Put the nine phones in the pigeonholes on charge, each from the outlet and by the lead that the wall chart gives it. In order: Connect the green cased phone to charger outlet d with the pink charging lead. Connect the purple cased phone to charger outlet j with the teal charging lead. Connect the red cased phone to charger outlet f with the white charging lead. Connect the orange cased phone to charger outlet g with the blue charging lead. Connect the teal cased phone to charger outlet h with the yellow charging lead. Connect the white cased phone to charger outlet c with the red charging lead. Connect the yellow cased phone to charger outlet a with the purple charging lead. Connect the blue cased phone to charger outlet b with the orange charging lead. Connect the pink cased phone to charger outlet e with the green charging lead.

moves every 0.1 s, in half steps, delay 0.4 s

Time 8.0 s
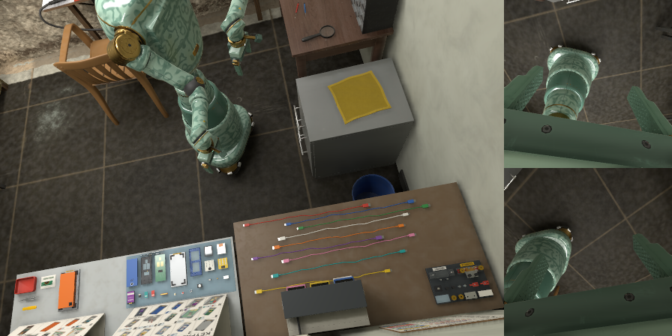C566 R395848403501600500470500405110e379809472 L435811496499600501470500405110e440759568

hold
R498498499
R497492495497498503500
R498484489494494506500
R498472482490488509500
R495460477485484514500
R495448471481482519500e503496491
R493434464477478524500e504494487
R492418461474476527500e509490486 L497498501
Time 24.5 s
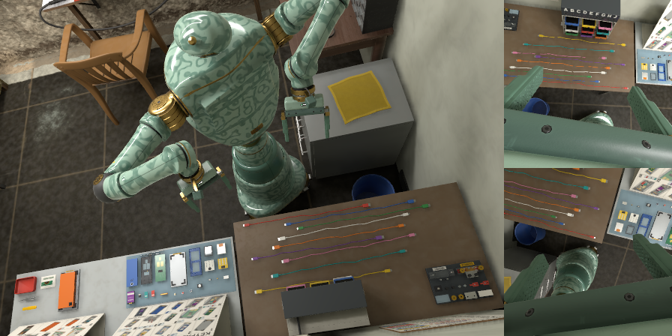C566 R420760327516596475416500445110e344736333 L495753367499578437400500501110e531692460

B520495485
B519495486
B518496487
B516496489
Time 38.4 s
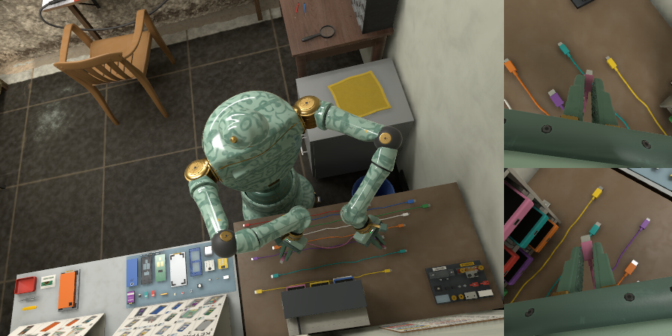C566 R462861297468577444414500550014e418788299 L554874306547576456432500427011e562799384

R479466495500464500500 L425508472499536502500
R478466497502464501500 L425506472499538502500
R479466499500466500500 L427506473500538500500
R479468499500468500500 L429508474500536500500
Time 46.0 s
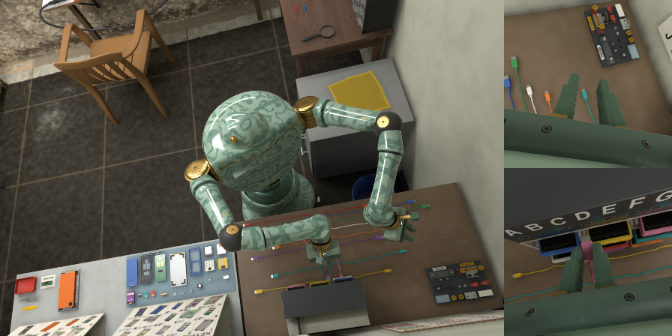C566 R503847279509576436401500487014e428787304 L581843310561576478466500406025e561782391

R501498484
R501498477
R503500473
R504500470
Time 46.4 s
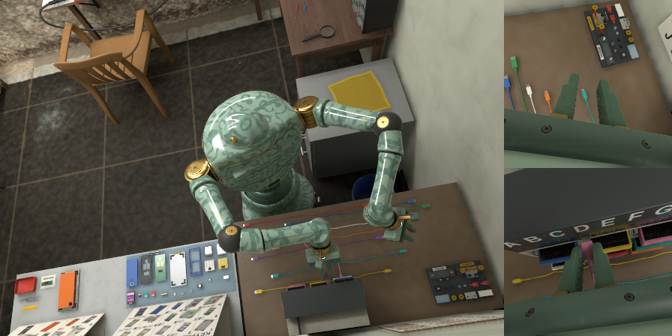C566 R503847275509576436401500487014e428788304 L581843310561576478466500406025e561782391

R504500470
hold
hold
R502498488
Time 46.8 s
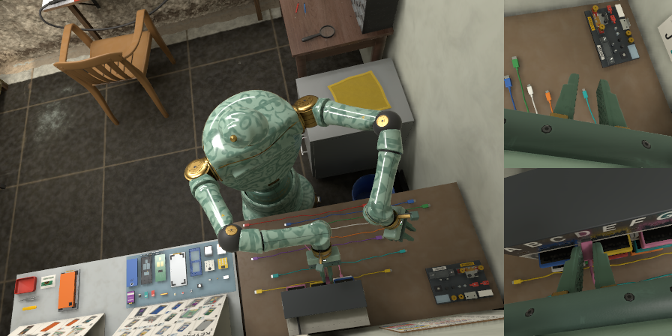C566 R503847274508577437401500487014e428789303 L580842311561576478466500406025e561782391

R499498496494500498510
R501498498496500499505
R501498504 L499500502500498500500
R498482512 L499510502500494500500
R494468519498502499500 L500528500500488500500
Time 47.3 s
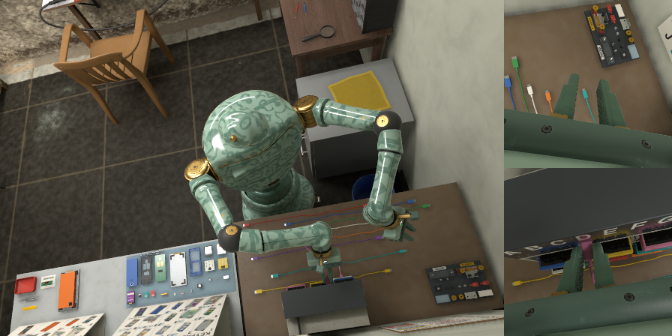C566 R503847273509577437401500487016e428789303 L581843310561576478466500406025e561782390

R478464522500510500500 L501550496500480500500
R458468524500520500500 L500566494500474500500
R440480520500528500500 L501576492498468499500
R432492515499534502500 L500580494498466499500
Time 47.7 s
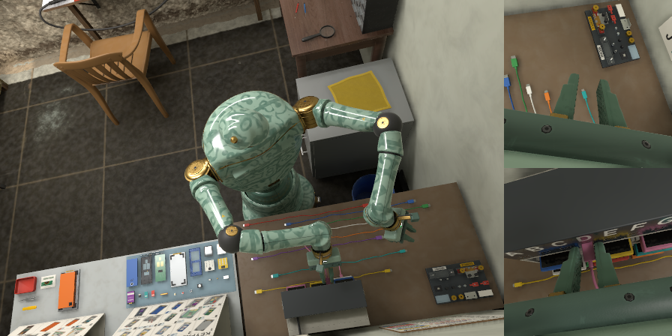C566 R503845274509576436401500487019e427786304 L581845310561577480469500405025e560783388

R428496514501538503500 L503584492500466500500
R428498514502538501500e477490494 L503586492500468500500
R425498515500538500500 L500586487500476500500
R426498513499538502500 L499580485500484500500
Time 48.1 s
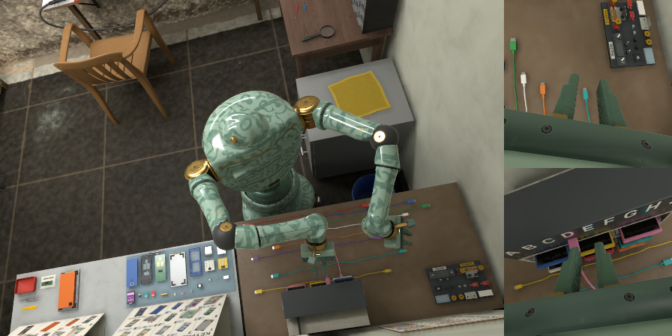C566 R493840279499576435400501503019e424780305 L581860309564576494490500400025e556793377

R425496515499538502500 L501562485
R427500515502538501506 L501542490
R434510514502538501500 L500520494
R443524512501538503500
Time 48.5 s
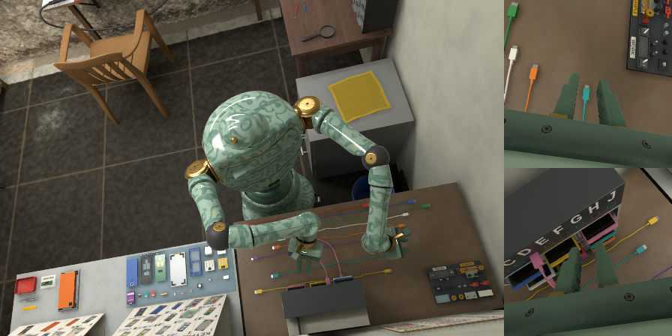C566 R478839281481576438405501530019e419777304 L582879306564576508511501401025e548808367

R456542511499538502500
R468554508500538500500
R475562506500536500500
R477566505500536500500
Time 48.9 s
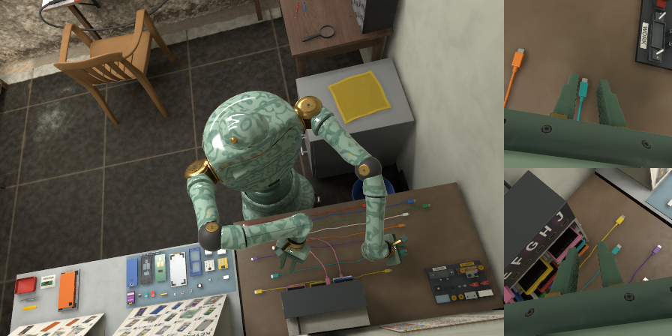C566 R464841284465576446416501555025e415776303 L582886304564576509513500401025e545813365

R479566506500536500500
R478566507502536501500e505560485
R478568507500536500500e503568484
R479570506500536500500e502564488
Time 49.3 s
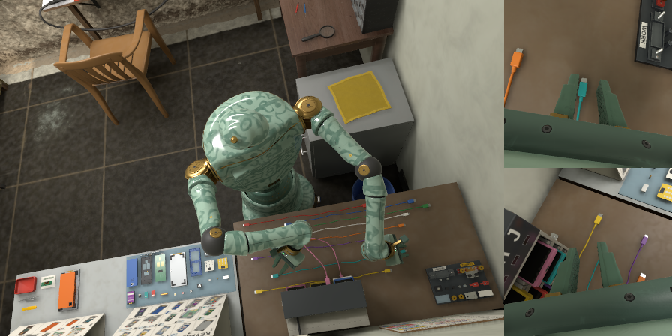C566 R457853285451576457435501576025e417785300 L582886304564576509513500401025e546813365

R484576499500530500500
R490580492500522500500
R495566490
R499546491
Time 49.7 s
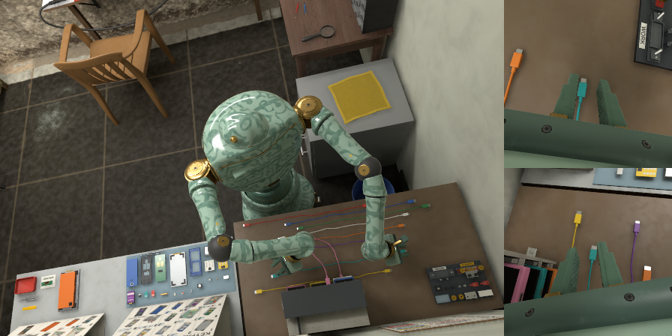C566 R452868286442576472458500591025e418799297 L582886304564576509513500401025e545813365

R500522494499500497500
hold
hold
hold
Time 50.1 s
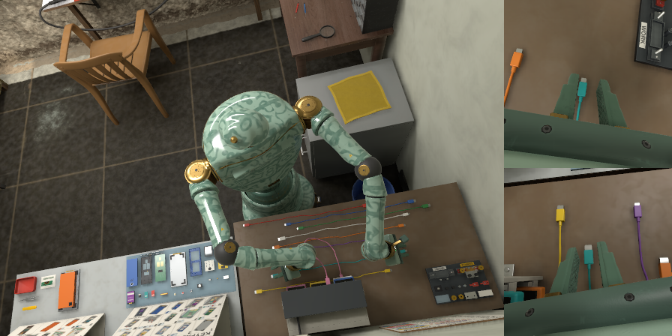C566 R451883284438576481470500596025e420810296 L582886304564576509513500401025e545813365

R502510501500496500500 L499510504500498500500
R502520501502492501500 L496520505499496502500
R500526500502492501500 L496526505
R498526499500494500500 L497526503498498499500
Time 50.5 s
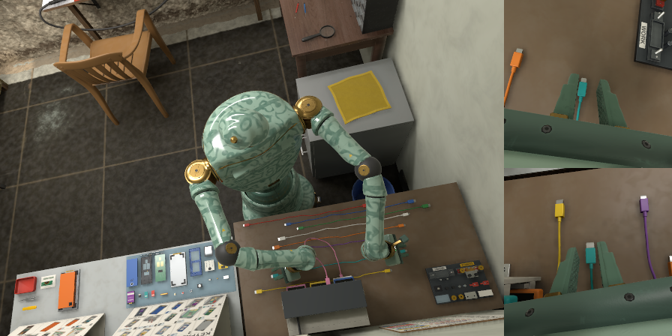C566 R450885284439577481471501596025e419810296 L582886304564576509513500401025e545813365

R500526500500496500500 L497524501
R499522502 L498520499500500500500
R499514502 L500512500
hold
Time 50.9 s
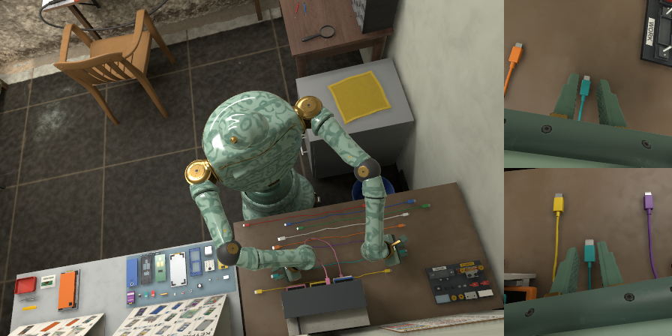C566 R451889283439577479466499594025e420814297 L581891305563577510515500401025e544817365

R499506502500500500475 L499504502500500500475
hold
hold
hold
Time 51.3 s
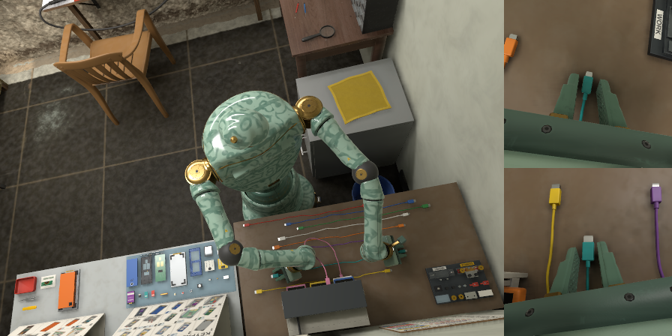C566 R451893283440576478465500594025e421816297 L581894305564577510515500401025e543819364

hold
hold
R496488505 L497488501
R492470512 L489470507
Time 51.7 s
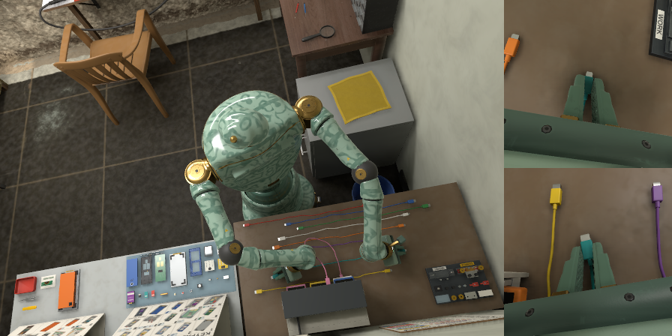C566 R451893283440576477465501594014e421816297 L581894305564577510516500401011e543819364

R478464522 L460464518500504500500
R466470539500500500500e464482488 L435470531500510500500
R469474568500498500500 L447474558500518500500
R479472594500494500500 L470474583500526500500e566444567
R486468605500482500500 L484472596502530501500e568448580
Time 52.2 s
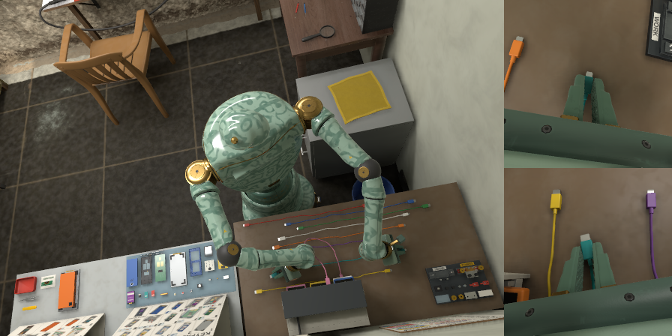C566 R449889286440577478465500594014e418812296 L577890307564577509514500401011e546813366

R488464604502472501500 L487466595502530501500
R490458598501468503500 L484458590502530501500
R494446587501470503500 L484448579500528500500
R503424554500480500500 L486426548500518500500
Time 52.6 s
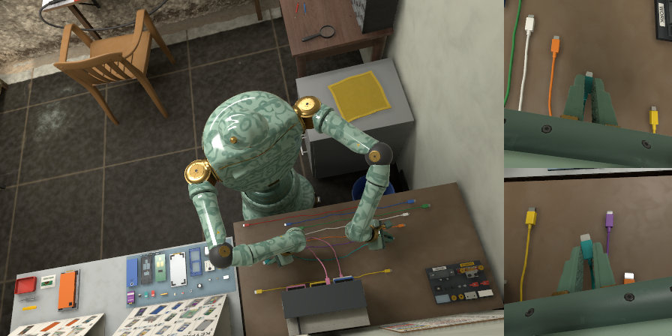C566 R444883303442577473458501591014e414808295 L569884322564576496496499400011e558801378

R507410517500490500500e499436508 L483408511503510499500
R499430483501486503500 L462416476503516499500
R493462464501476503500 L440436454502530501500
R492478455500470500500 L429448447500536500500
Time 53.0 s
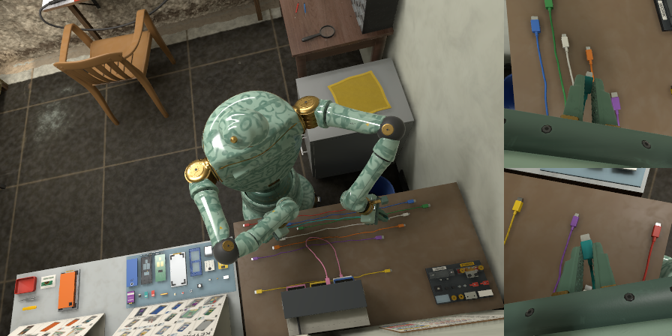C566 R442871321449577461440501580014e420800297 L566872338562577484476498403011e566789395

R492480455498468499500 L425452447500538500500
R489478456500468500500 L423450446500538500500
R491478457500470500500 L425450447500538500500
R491480457500470500500 L426450445498538499500
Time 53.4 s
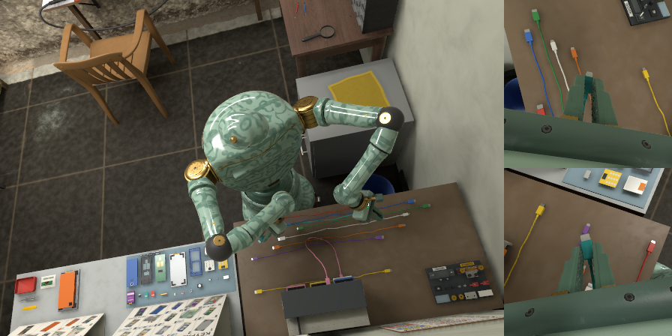C566 R442860314455577454428500570014e415789298 L554857329558577473458500409011e562780394

R491480457498470499500 L425454447498538499500
R491480459498470499500 L423464446500538500500
R491480459500470500500 L422476444500538500500
R491480457500470500500e429492499 L418490443500538500500
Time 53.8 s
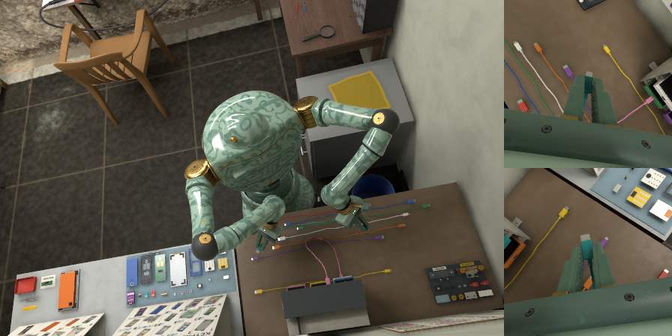C566 R440856305467577445414499551014e405782297 L538847318549577458434500425011e556774389

R489478456500470500500e427498503 L416500442500538500500
R489478456500470500500e425492508 L415504439499538502500
R491480459499470497500e426494513 L415504439499538502500
R491480459499470497500e423502514 L414504441499538502500
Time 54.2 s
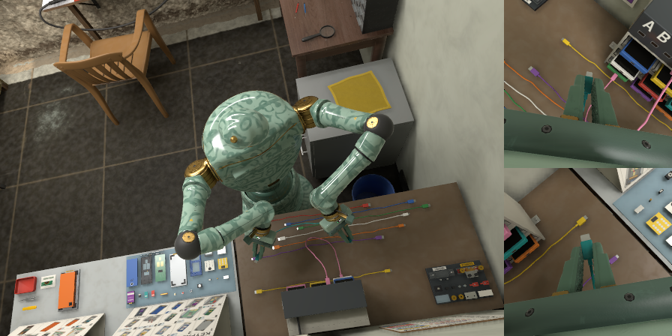C566 R438852295480577439405500530014e391778298 L521841305535577446416500446011e550773382

R491478459500470500500e428514514 L417510445498536499500
R492480461500472500500e432514515 L437538455498528499500
R493484466498474499500e440514516 L462568468497518501500
R494488475498482499500 L484580484499510502500
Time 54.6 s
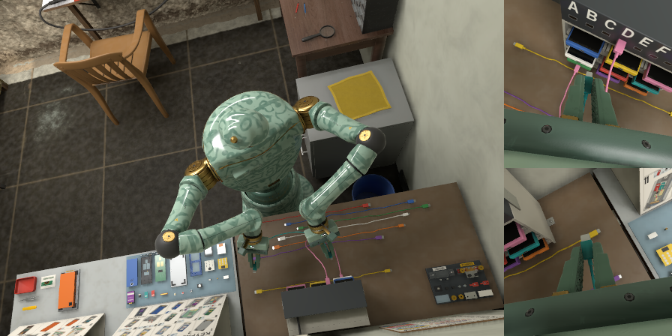C566 R436847286495577436400500508014e375778300 L503842292518577439404500472011e543777372

R498490482500488500500 L497578495
R499494491500494500500 L503572499
L501568498
L501568498
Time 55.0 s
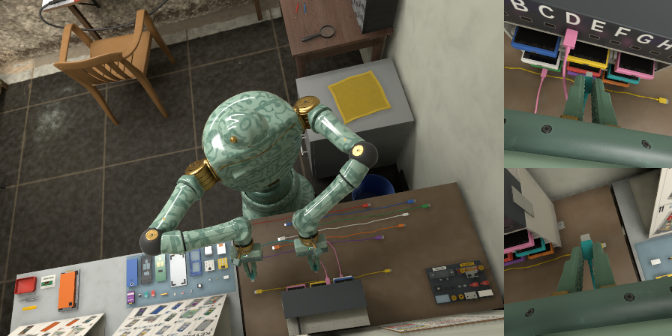C566 R434844278507577436401500489014e362781303 L493854284508577436401500487011e539786365

L503566499
L501566498
L501564498
L500556500
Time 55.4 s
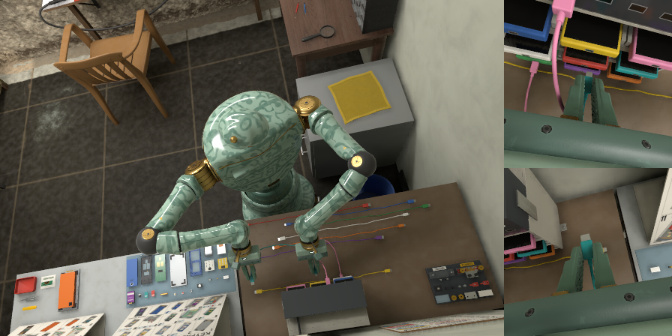C566 R434843277509577436401500487014e360781304 L493869284508577436401500487011e538796361

L500544500
L500524500
hold
hold
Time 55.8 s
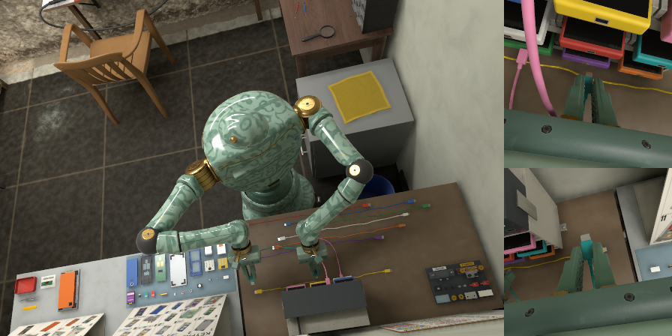C566 R434843277509577436401500487014e360781304 L493883283508577436401500487011e537806359

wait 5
L506500494
L513500486
L510500482
L503498484
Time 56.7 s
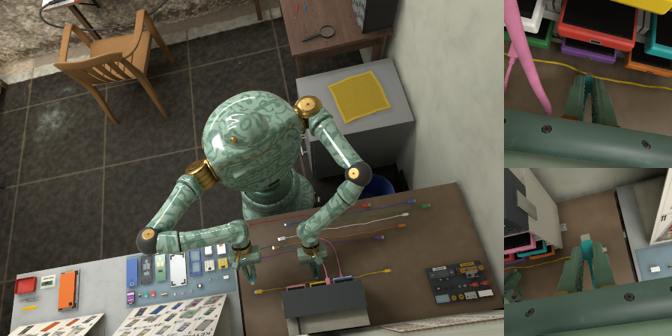C566 R434843277509577436401500487014e360781304 L493886283508577436401500487011e536808359

L501498485
L502498488
L503498486
L503498484
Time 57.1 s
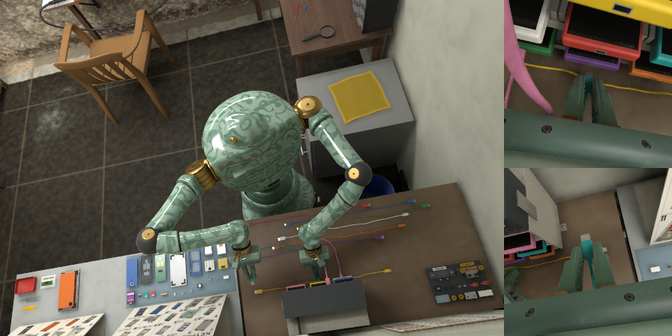C566 R434843277509577436401500487014e360781304 L495887280508577437401500487011e536809359

L503498478
R500500500 L504498476
L505498480
hold
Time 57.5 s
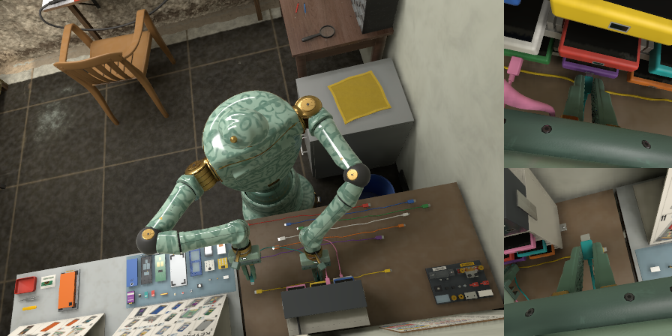C566 R434843277509577436401500487014e360781304 L495887278508577437401500487011e534809358

hold
L503498491
L501498498494500500510
L501498498494500500508
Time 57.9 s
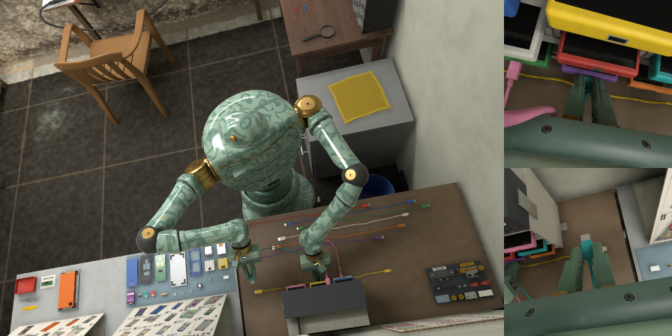C566 R434843278509577436401500487014e360781304 L496887277508578438401500487011e534809358

hold
hold
L499496504500500500500
L498488512
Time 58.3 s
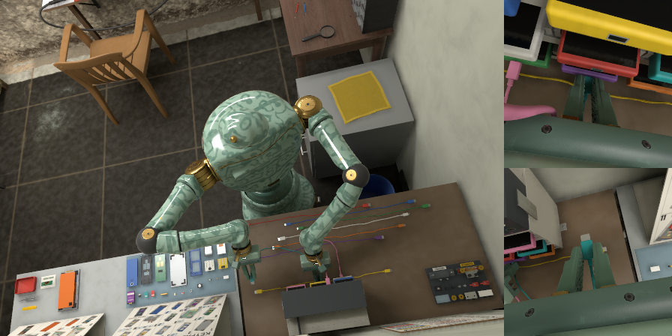C566 R434843277509577436401500487014e360781304 L496886276508577437401500487021e534809358

L497472520
L499446523e519462513
L498426518e518452515
L498412512
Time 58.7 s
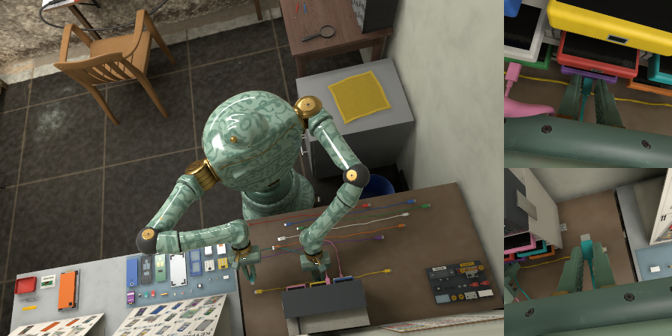C566 R434843277509577436401500487014e360781304 L496886277508577436401500487019e535809358

R502498501 L501404504
R516498503 L499400502
R536496506 L499400502
R563492507 L499402502
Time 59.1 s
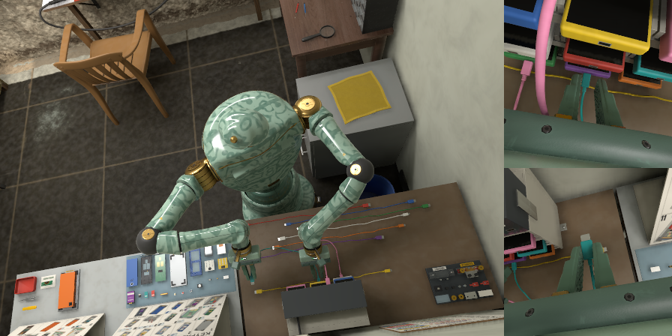C566 R434843277509577436401500487014e360781304 L495874281508576436401499487019e538798361

R583490509 L509410505501498498500
R594490511 L540442524501486498500
R594494509 L575480547500474500506
R578508499 L592500559500470500500
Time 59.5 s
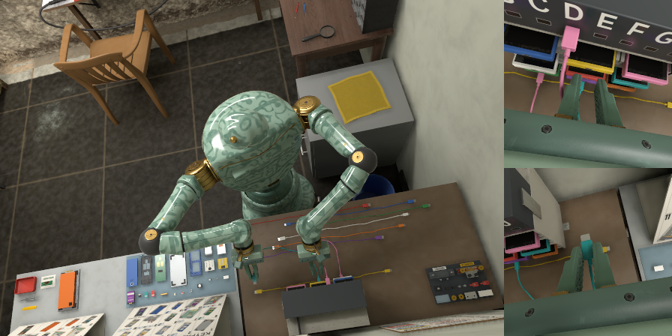C566 R439843278508577436401500487014e369779301 L495852281508576436401499487019e539785365

R557522488 L596502560500470500500
R534530480 L594500559500468500500
R517530480 L595500562500466500500
R506518487 L595502562500468500500
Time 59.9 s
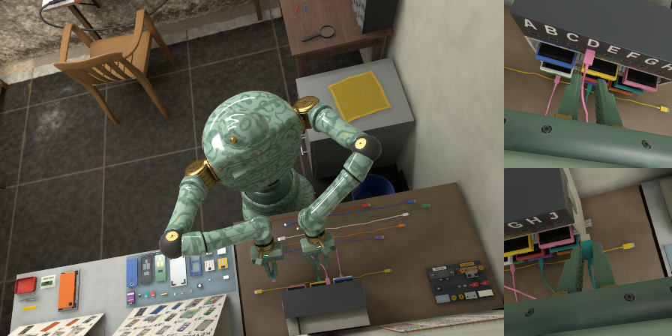C566 R459842279508577436401500487014e389777299 L506842288516576438403500475025e546778374

L595502562500468500500
L597500562501468498500
R499498502 L597502562503468499500
L596502560502468501500
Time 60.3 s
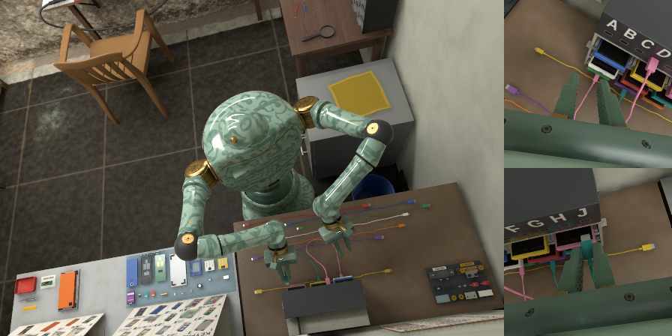C566 R466848275508577436401500487014e395781297 L526842301530576443412499453025e555776386

L596502560500466500500
L595502562501466498500
L595500562501468498500
L595500562500468500500
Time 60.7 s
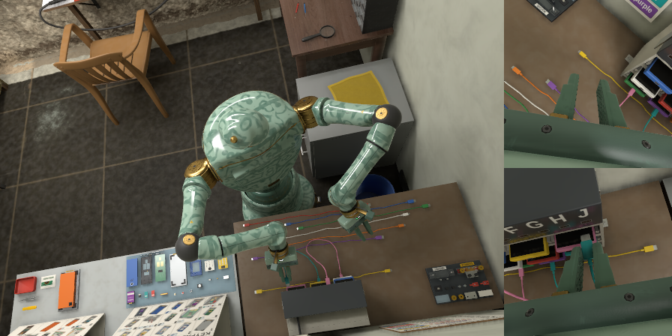C566 R466848275509577436401500487014e395781297 L547843314542577452425500434025e563776399

L595500562500468500500
L592500559501468498500
L585500554501470498500e519530544
L566500543501478498500e516534533
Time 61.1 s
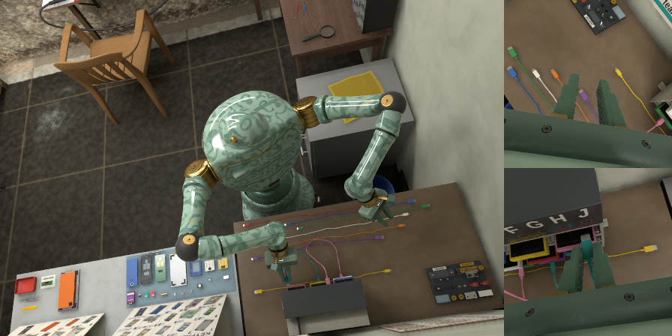C566 R466848275509577436401500487014e395781297 L567843327552577463443499418025e568778412

L546500532501484498500e509518524
L522498516e501502509
hold
L500498500500500500500
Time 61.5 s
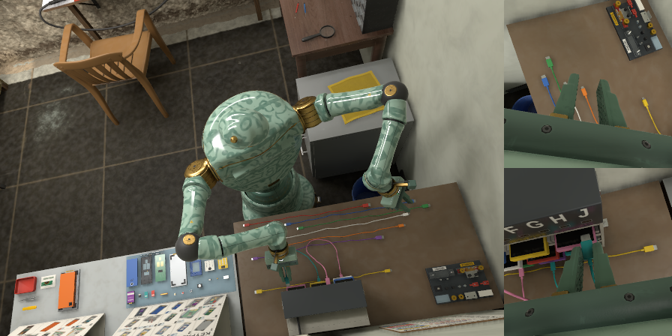C566 R466848275509577436401500487014e395781297 L586843339559577475462499407025e571783422

hold
R500498500
R496496494
R492496487
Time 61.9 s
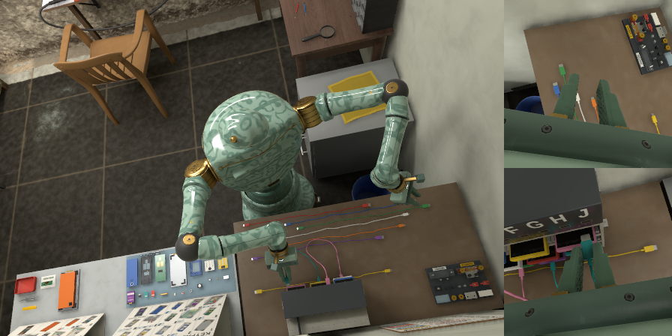C566 R466848275509577436401500487014e395781297 L590843342561576478467500406025e572784423

R494496485
R499498485
R501498485
R500500487
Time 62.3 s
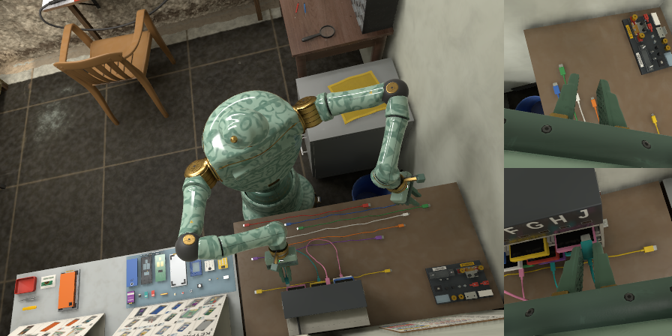C566 R466848274509577436401500487014e394781297 L590843342560577479467500406025e572784423

R501498484
R503498480
R503500473
R503500472
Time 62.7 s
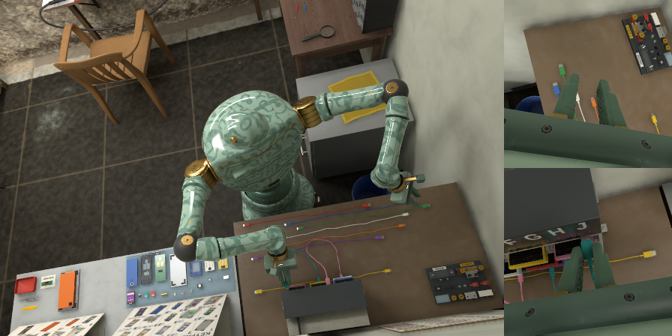C566 R466847271509577437401500487014e393781297 L590843342561577479467500406025e572784423

R502500475
hold
hold
R502498488
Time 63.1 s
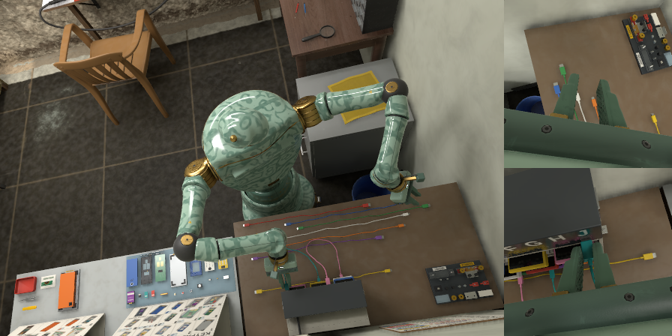C566 R466847269508578438401500486014e393782296 L590843343561577478467500406025e572784423

R501498496494500498510
R501498498494500498505 L499500497
R499498504 L498502499500498500500
R500482513 L499516502500494500500
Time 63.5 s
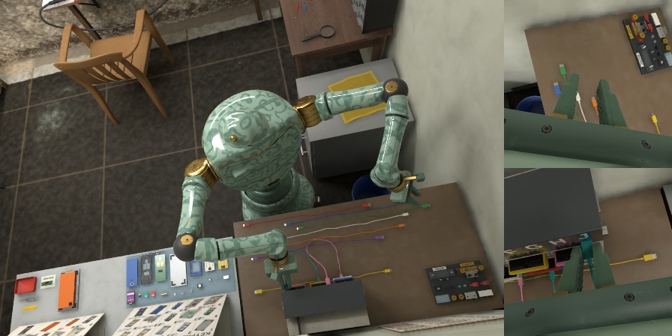C566 R466847269508578438401500487014e393782296 L590843343561577478467500406025e572784423

R497468520500502500500 L499538502500488500500
R493464540500510500500 L500566500500480500500
R486468559500518500500 L501588498500472500500
R482480572499528502500 L500602500500468500500
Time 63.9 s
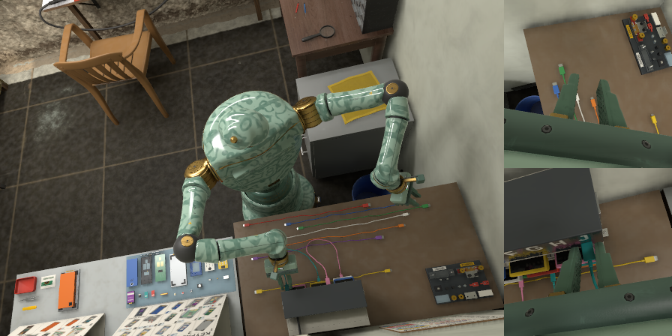C566 R466846269509577436401500487019e393781297 L590845342561577480469500405025e572784422

R481492580499534502500 L498606499500466500500
R481496582500536500500 L498606499500468500500
R478498583502538501500 L497596501500470500500
R477498585502538501500e552492515 L497574501497476501500
